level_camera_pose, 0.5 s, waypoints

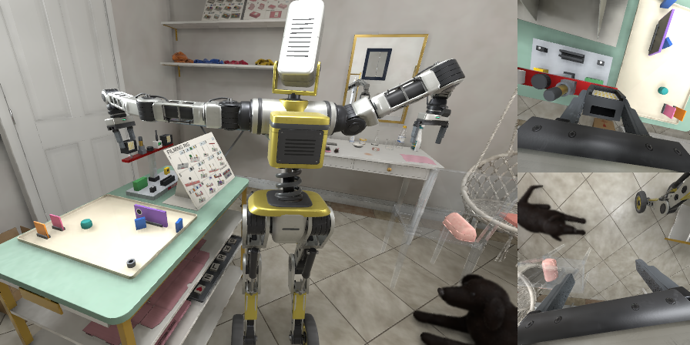R 767 222 1026, 0 100 0, -100 0 -5, 110. L -586 299 1033, 20 98 -6, -28 0 -96, 58. Base. Camera 560, 2 37 93, 100 -4 0
R692555506500600500400500495110 L353575508520598494472500404058 B500500500

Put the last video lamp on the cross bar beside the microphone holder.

L353576508520598494472500404047
